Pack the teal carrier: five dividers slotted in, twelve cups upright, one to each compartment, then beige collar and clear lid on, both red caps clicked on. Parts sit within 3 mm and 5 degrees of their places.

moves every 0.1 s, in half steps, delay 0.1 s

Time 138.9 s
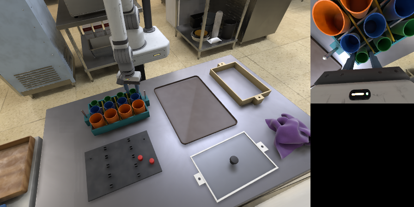C550 R459652396500600500401500516044e457505425

R500474500
R507450504500498500480
R546442512500494500500
R592456520500490500500
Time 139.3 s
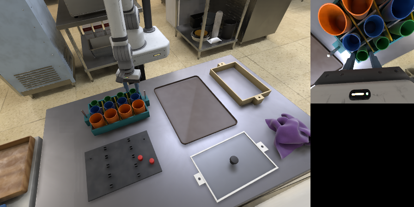C550 R459647396500600500401500515044e457502430

R627476525500486500500
R642492530500482500500
R646500531501480499500
R649502531501482499500
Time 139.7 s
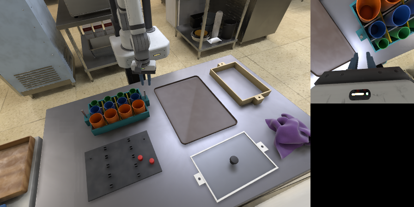C550 R481641401499600499400499506024e469498439

R649500531501482499500
R649500534501482499500
R651502533501482499500
R651502533501482499500
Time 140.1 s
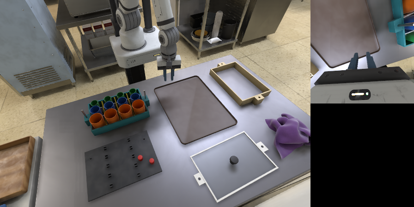C550 R511641408499600499400499493024e484500442

R652502531501482499500
R650500530500482497500
R650502530500482497500
R649502531501482499500
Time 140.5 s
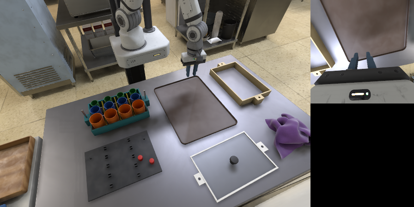C550 R541641414499600499402499481024e500505446

R646502531501482499500
R638502529501482499500
R606512522501486499500
R570522514501492499500
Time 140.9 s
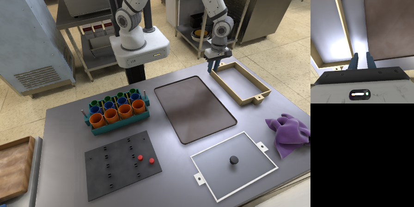C550 R569641421499600500405499469024e514513450

R534518507501496499500
hold
hold
hold
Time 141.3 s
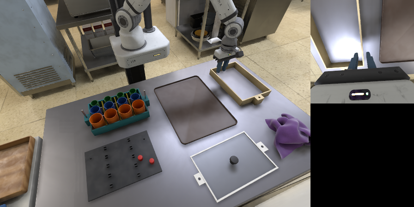C550 R579644423499600500406499465024e520518450

hold
R509502475
R517504451
R523506435
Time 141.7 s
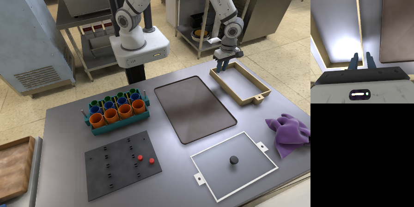C550 R579644422500600500406500465024e520519449

R521510441
R515530457499500499500
R509552475
R504560490
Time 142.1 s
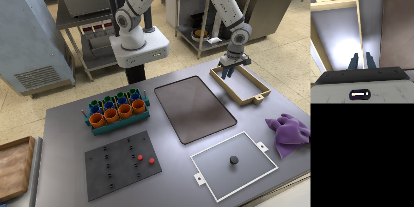C550 R583647410500600500406500465024e523525443

R501552499
R499538501
R500524500
R500512500
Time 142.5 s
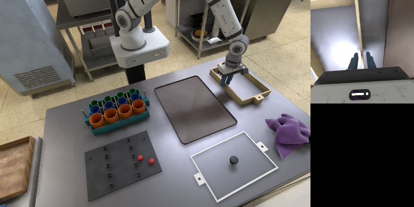C550 R584658409500600500406500465024e527532440

hold
hold
R500500500500500500476
hold
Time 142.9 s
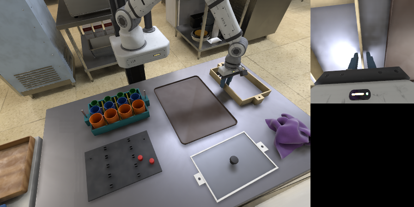C550 R584659409500600500406500465024e528533440

hold
hold
hold
hold
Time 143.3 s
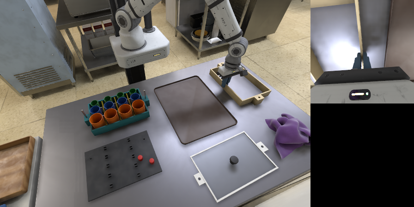C550 R584660409500600500406500465006e528533440

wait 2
R500474500
R497444500
R489406501500504500500
R470386497501510499500
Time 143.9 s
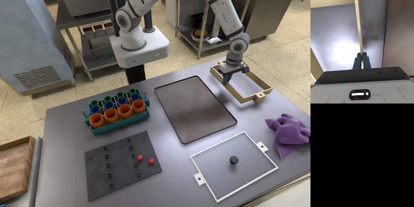C550 R584653409499600500406499465006e526530441

R437386492500520497500
R402404490500528497500
R375434490500536500500
R363460488501540501500
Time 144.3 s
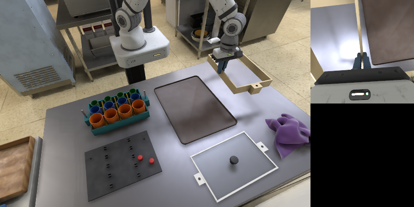C550 R569632407500600499402500480006e512514445

R356482487501542501500
R353494487501542499500
R352498486500544500500
R352500486500544500500
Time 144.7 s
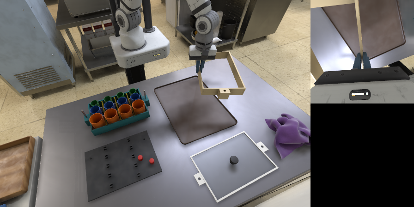C550 R540629404500600500400500509006e495503446

R353500487500542500500
R353500487500542500500
R352498486500544500500
R352498486500544500500
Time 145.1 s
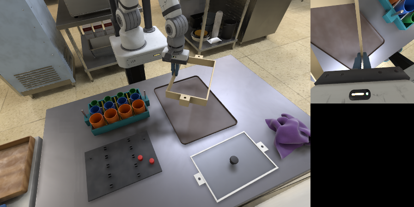C550 R511629401500600500408500539006e480497447

R352498486499542499500
R353500487499542501500
R353500484499544501500
R353500484499544501500
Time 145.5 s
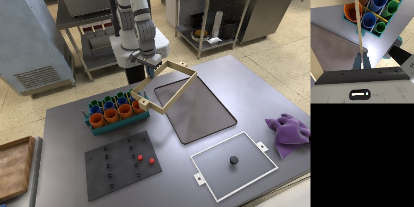C550 R481629398500600501424500565006e466494449

R352498486499542501500
R352498486499542501500
R358498485499542501500
R367500486499540501500
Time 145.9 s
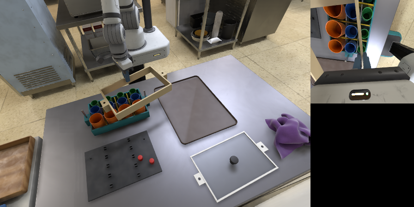C550 R452629395500600501447500585006e455493448

R395508489499530501500
R427514491499520501500
R463512494
hold
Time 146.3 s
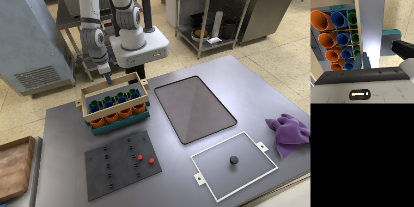C550 R433631393500600501464499593006e446495444

R499498499497500500500
hold
hold
R499504499
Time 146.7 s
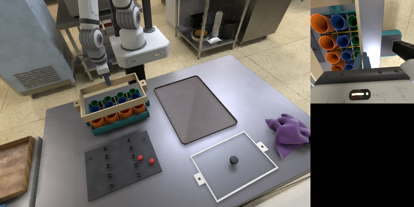C550 R433631393500600500464500593006e446495444

R500510497497500500500
R500514497
R501516499
R500518500499500499500
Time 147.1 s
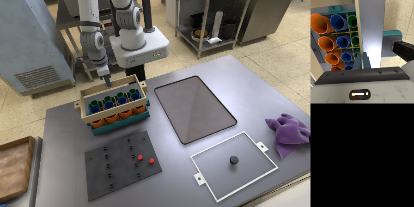C550 R432633392499600500464500593006e445496442

R500518500
R500512500
hold
hold
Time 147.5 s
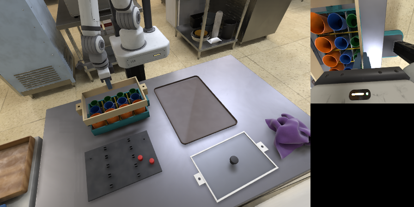C550 R432637392500600500464500593006e444498439

hold
R500514500
R500532500
R500542500
R500540500
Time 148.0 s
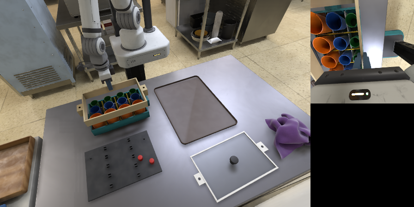C550 R432640392500600500464500593006e443499436

R501532501
R500524500
R500514500
R500508500
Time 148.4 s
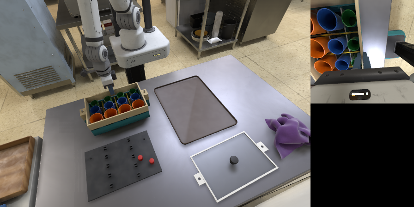C550 R432647392500600500464500593006e442503429

R500506500
R500504500
R500504500
hold
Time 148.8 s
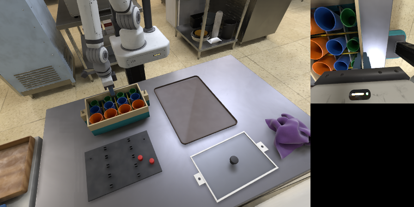C550 R432648392500600500464500593006e441504428

hold
R500498500
hold
hold
hold
